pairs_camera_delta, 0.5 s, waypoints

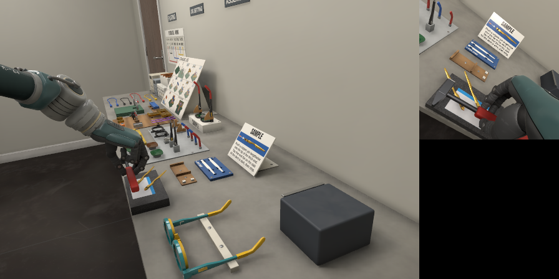R -195 72 693, 4 92 40, 93 -18 32, 11, tips 15 34 124, 24 60 125, 6 61 125, -10 42 57, -22 42 51. Base. Camera 382, -7 -93 -35

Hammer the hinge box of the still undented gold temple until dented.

position x=-1 y=-11 z=-4 rotation rx=-0.1 ry=+0.5 rz=+1.4 grip=-11 thumb thumb_x=+3 thumb_y=+24 thumb_z=-9 index index_x=-2 index_y=-12 index_z=-4 middle middle_x=+0 middle_y=-10 middle_z=-5 ring ring_x=+0 ring_y=+0 ring_z=+0 little little_x=+0 little_y=+1 little_z=-1 | base forward=+0 left=+0 turn_left=+0.0
